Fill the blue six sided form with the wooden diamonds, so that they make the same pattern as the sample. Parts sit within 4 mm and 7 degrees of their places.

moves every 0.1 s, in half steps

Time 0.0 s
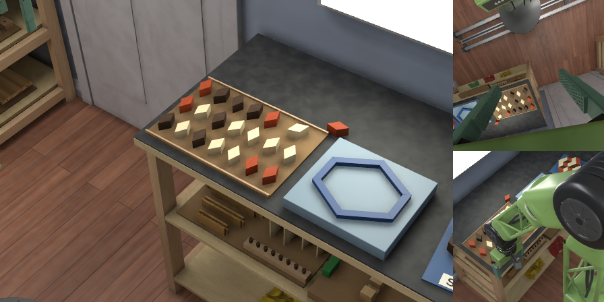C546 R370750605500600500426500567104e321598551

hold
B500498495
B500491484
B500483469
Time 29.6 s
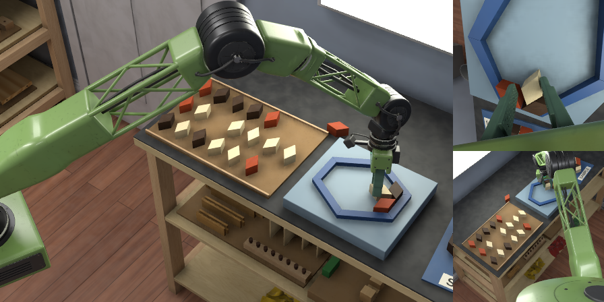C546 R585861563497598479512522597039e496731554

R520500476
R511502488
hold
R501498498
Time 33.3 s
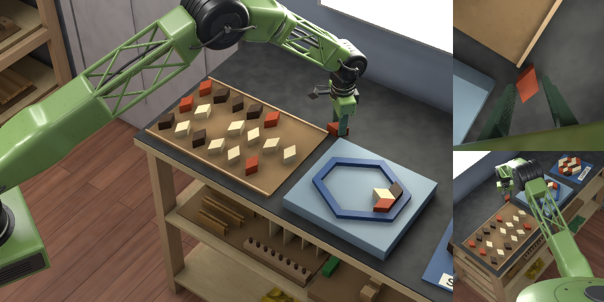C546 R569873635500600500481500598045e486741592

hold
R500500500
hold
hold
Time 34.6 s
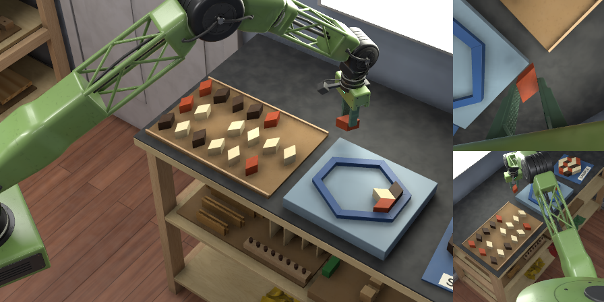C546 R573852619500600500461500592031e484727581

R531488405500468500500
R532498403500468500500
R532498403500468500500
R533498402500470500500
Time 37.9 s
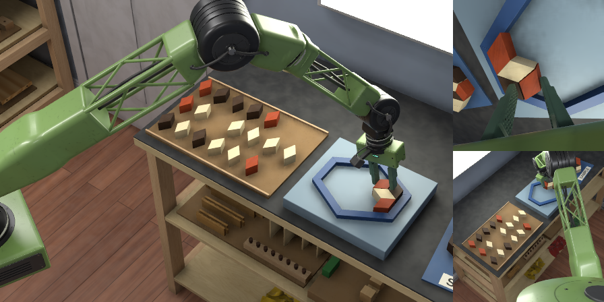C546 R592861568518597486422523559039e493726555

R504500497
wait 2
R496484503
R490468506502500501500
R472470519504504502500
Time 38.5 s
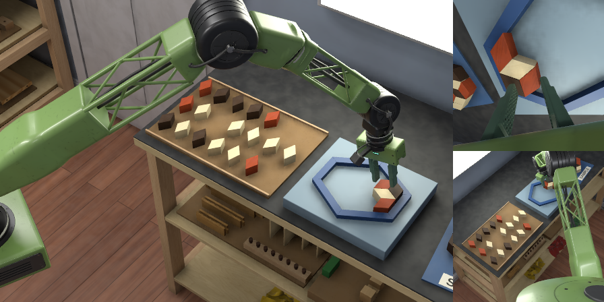C546 R591857569518597487422522559039e492724555

R451488532506508506506
R429498548510512510500
R415498556511516513500
R409498560513518514500
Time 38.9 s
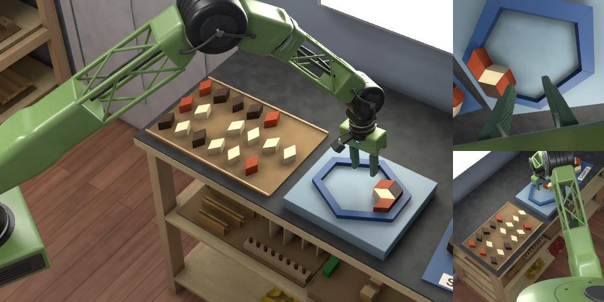C546 R576856578511599492427514567045e486716559

R408502561512518516500
R407500559510518515500
R408502561509518512500
R411506559505518507500
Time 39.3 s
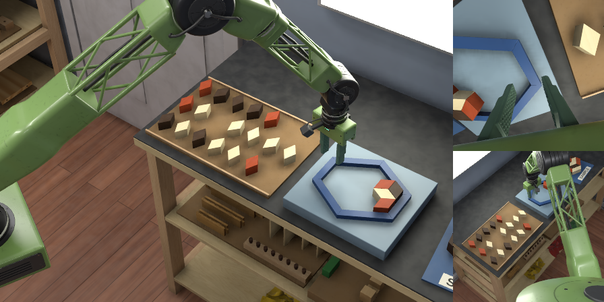C546 R556856592501600499436501577045e480710565

R412512557503518504500
R419528554502518501500
R425536546500518500500
R441534538499514502500
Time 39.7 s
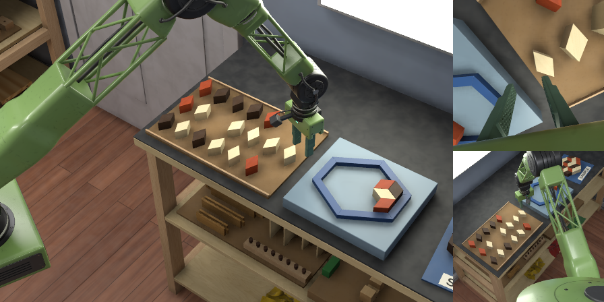C546 R539861603501600500448500585045e474707575

R457526529501508503500
R476514514502504501500
R491504504
hold
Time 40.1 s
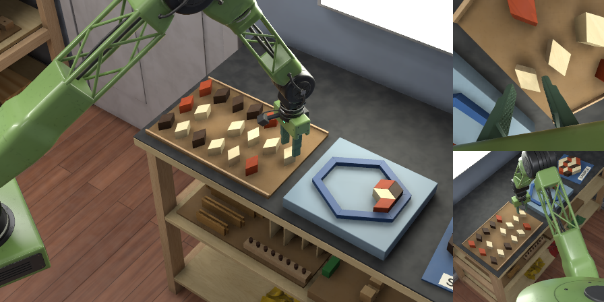C546 R532865607500600500451500587045e472707578

hold
R500516500
R500530500
R502530501
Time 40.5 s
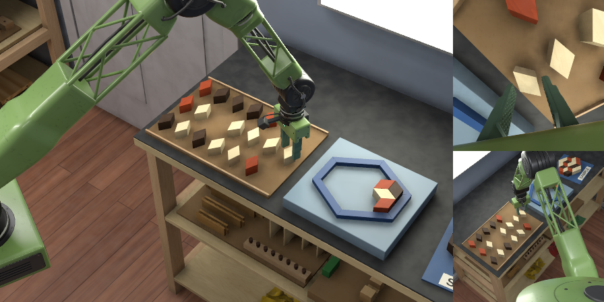C546 R533869608500600500451500587045e474709579

R500518500
hold
R500502500
R500500500500500500479
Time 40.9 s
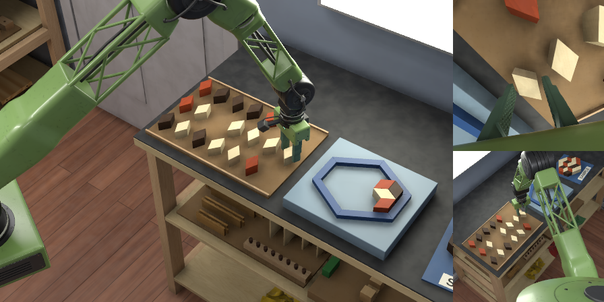C546 R533871608500600500451500587045e475711579

hold
hold
hold
hold
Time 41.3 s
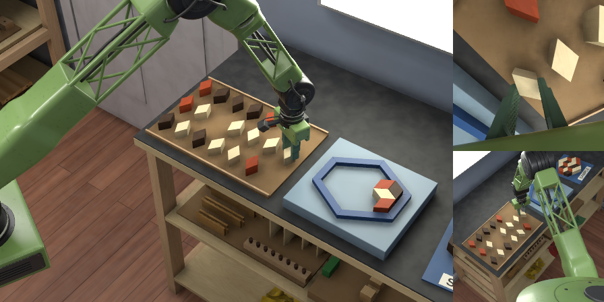C546 R533871608500600500451500587031e475711579

hold
R500494500
R500470500500500500490
R503446499
R516442491500490500500
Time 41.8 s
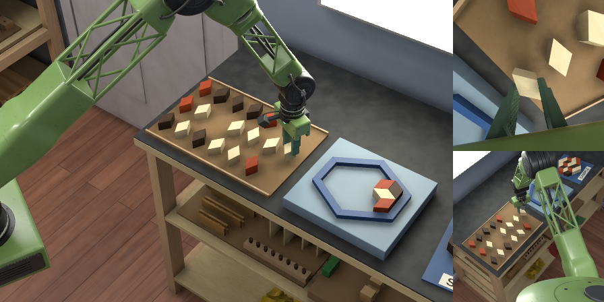C546 R533864607500600500451500587031e472707578

R532454483500478500500
R538460480500470500500
R540462481500466500500
R543472480498464499500
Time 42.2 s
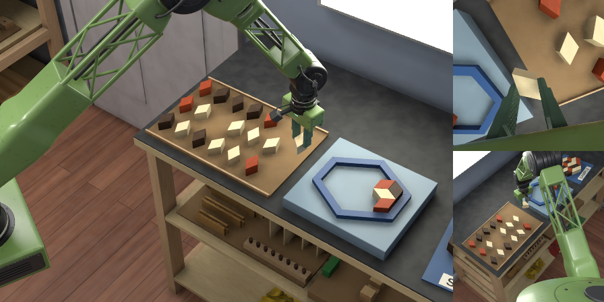C546 R540855603500600501434499575031e472704573

R548480478498464499500
R549490477500464500500
R550496475500464500500
R552500476500464500500
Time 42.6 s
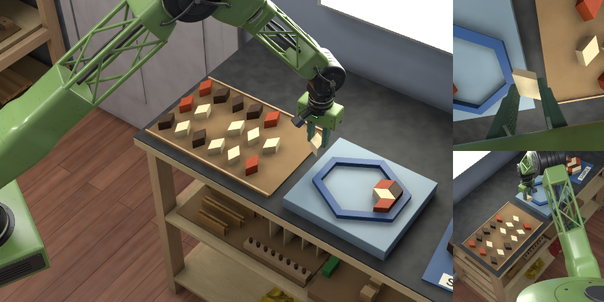C546 R550852599500600500418500557031e476706568

R553500474500464500500
R553500474501464498500
R552502476501464498500
R550500475500464500500
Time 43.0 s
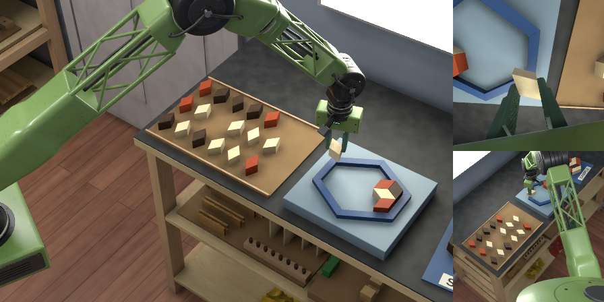C546 R563852592500600500404500528031e481711564

R552500476500464500500
R552500476500464500500
R552502476498464499500
R552500476499464497500
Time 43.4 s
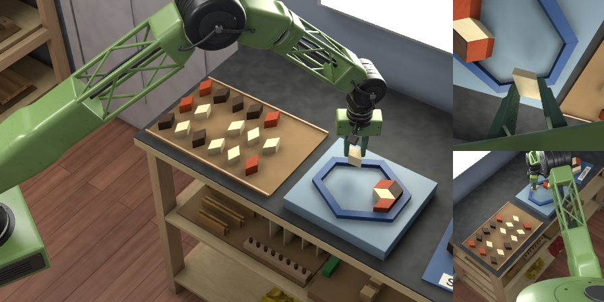C546 R574852587499600500400499500031e487718560

R550500475501464498500
R551502473500464500500
R550502475500464500500
R548506478500468500500
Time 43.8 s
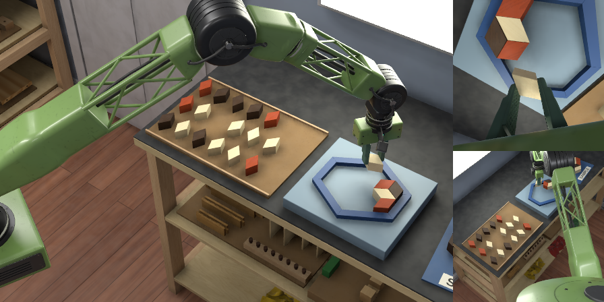C546 R585852581499600500404499473031e492725556

R543508480501474498500
R525506488501486498500
hold
R500498500
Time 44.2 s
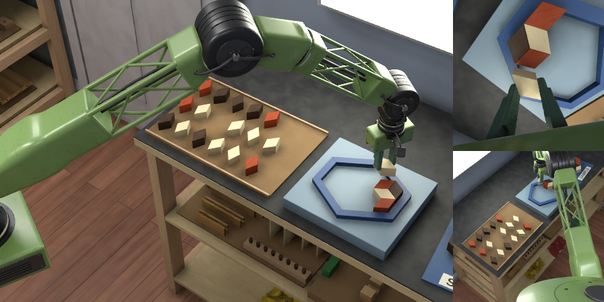C546 R591853578500600500408500461031e495729554

hold
hold
hold
R500514500
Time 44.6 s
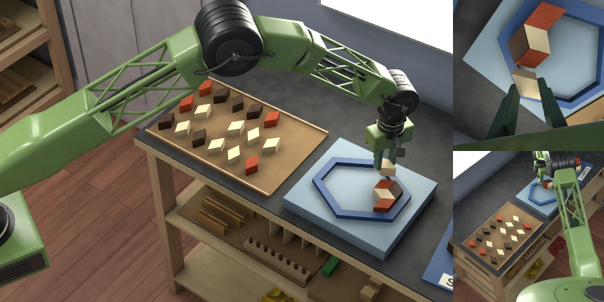C546 R591853578500600500408500461031e495729554

R502528501
R501528498
R500518496
R498514495
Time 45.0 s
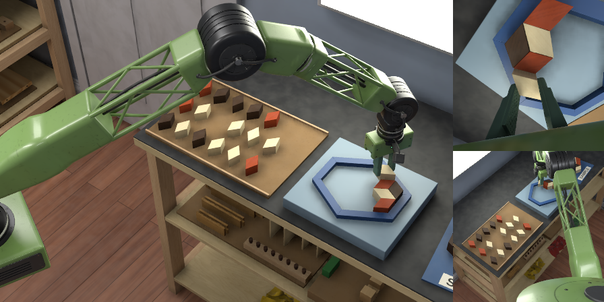C546 R591859578500600500408500461031e497732554

R500520500
R502520501
R502516501
R502510501
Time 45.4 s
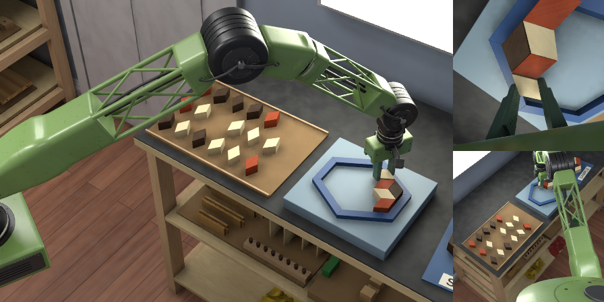C546 R591863578500600500408500461031e498735555

R502506501500500500510
R500504500499500502506
hold
hold
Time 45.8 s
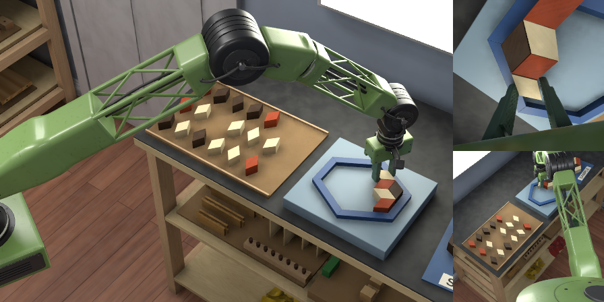C546 R591863578499600500408499461037e498736555

hold
hold
R500484500
R497466501
R477462506501502498500
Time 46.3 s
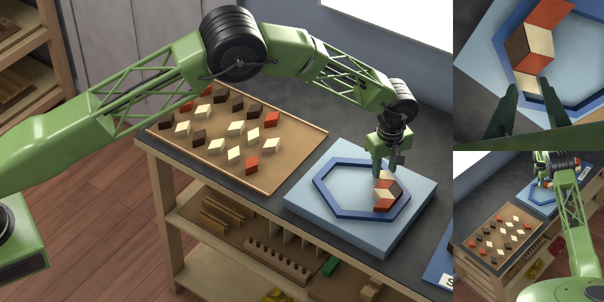C546 R591859578500600500408500462037e497734555

R451472510500506500508
R425484516500512500500
R410494520500514500500
R402498522500514500500
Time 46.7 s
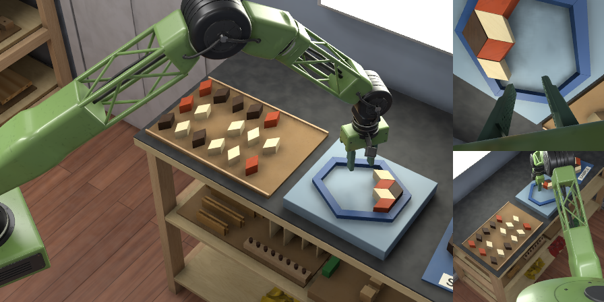C546 R573856582501600500405501470045e489720557

R401500524499516502500
R400500521499516502500
R400500521501514503500
R399500523501514503500
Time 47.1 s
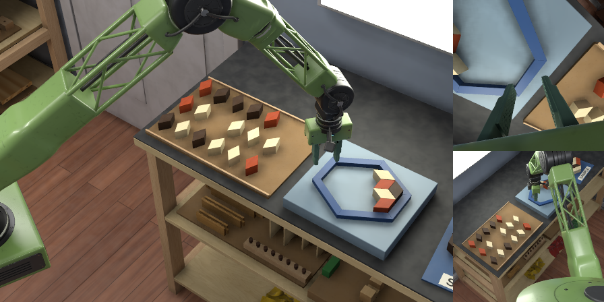C546 R551856587500600500402500481045e480708561

R401500524500516500500
R401498524500516500500
R400500521499514502500
R402508522499514502500
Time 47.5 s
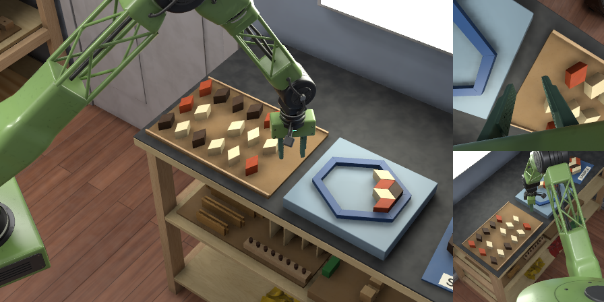C546 R529856592501600500400501493045e470698567

R404516523499516502500
R409526521499516502500
R418536517500514500500
R435534515502510501500
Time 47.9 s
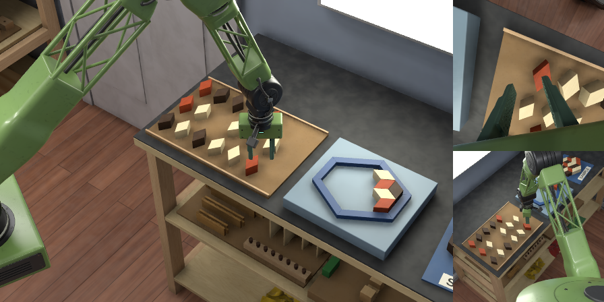C546 R510863597501600500400501504045e464695574

R451524510501506503500
R474514506
hold
R500500500500500500500
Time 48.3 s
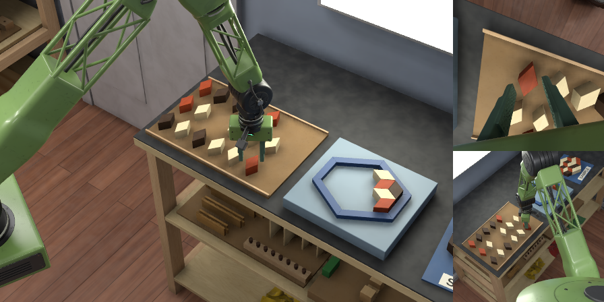C546 R506865598500600500400500506045e464696577

hold
hold
R501516498
R503532499
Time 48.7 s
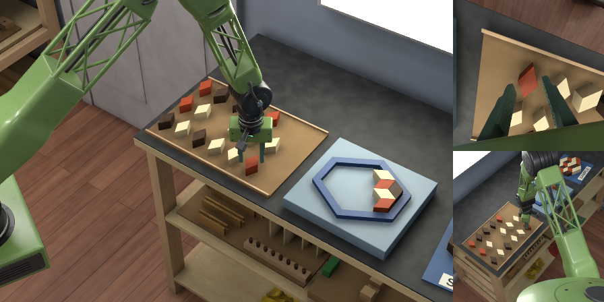C546 R506867598500600500400500506045e464697577

R502530501
R500516500
R498506499
R500504500
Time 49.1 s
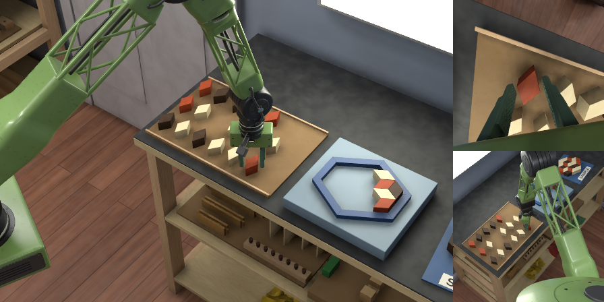C546 R506871598500600500400500506045e467700578

hold
R500500500500498500479
hold
R500500500500500500500
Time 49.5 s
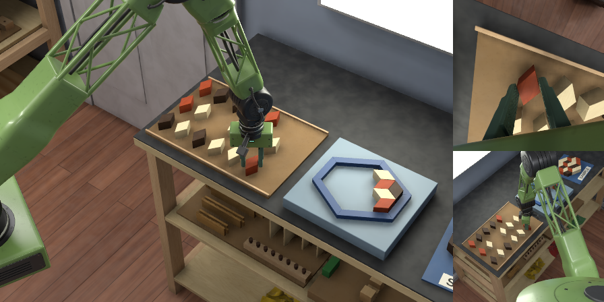C546 R506871598500600500400500505032e467700578

hold
hold
hold
R500484500
R500456500500500500490
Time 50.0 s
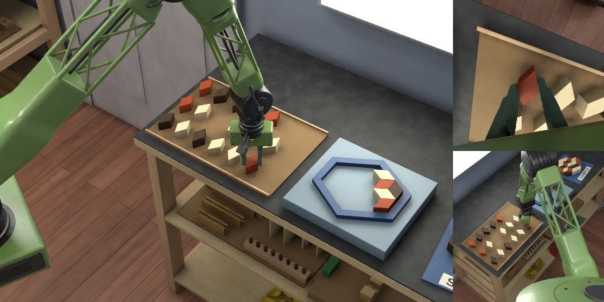C546 R506868598500600500400500505031e466699578

R513436493500504500500
R536432479500510500500
R559444466500514500500
R573454458500518500500
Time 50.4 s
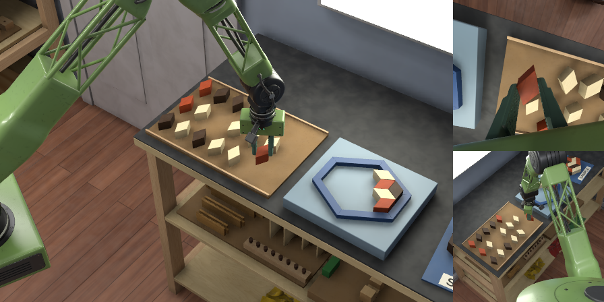C546 R515855592500600500401500513031e462691570

R583470452500522500500
R589488448500522500500
R592498447500522500500
R593502446498522499500
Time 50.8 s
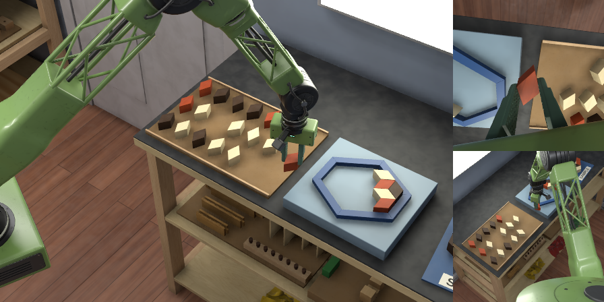C546 R535852581499600500405499530031e469695560

R593500446498522499500
R592500447501522498500
R592500447501522498500
R590500446498522499500
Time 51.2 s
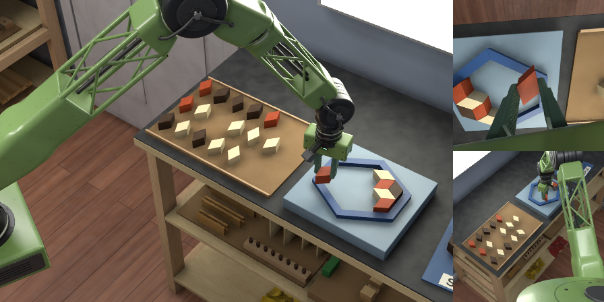C546 R552852570500600500410499544031e478702551

R589502448498522499500
R587502449501520498500
R577502455501518498500
R559508466500514500500
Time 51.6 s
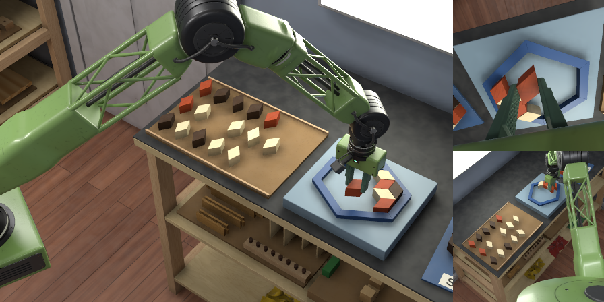C546 R573852558499600500419499559031e487711543

R538508480498508499500
R516504491
hold
hold
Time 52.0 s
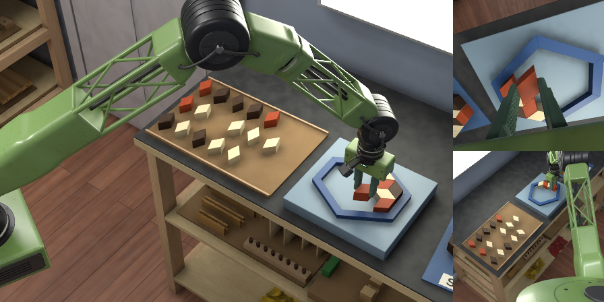C546 R576853556500600500420500560031e489715542

hold
R500520500503498499500
R500540500
R500544500
R500534500
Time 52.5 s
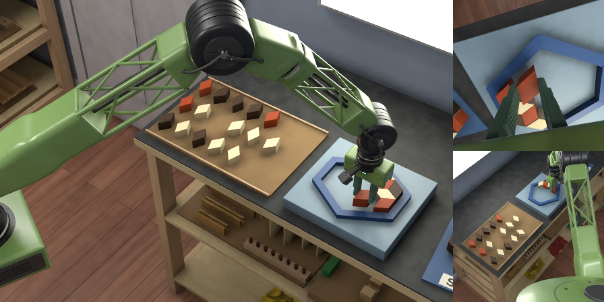C546 R576860556500600501420500560031e492719542

R500522500
R500514500500500500510
R500504500500500500508
R500502500
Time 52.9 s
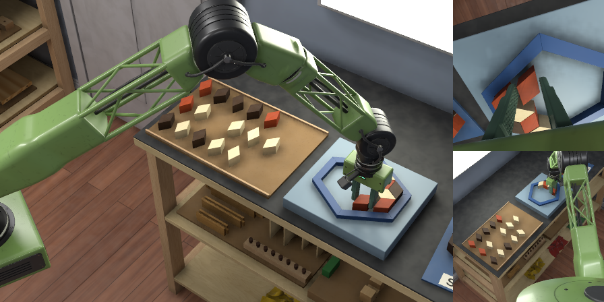C546 R576863556500600501420500560040e493721542

hold
R500498500498500499500
R501488498491500488500
R502482496481502476500
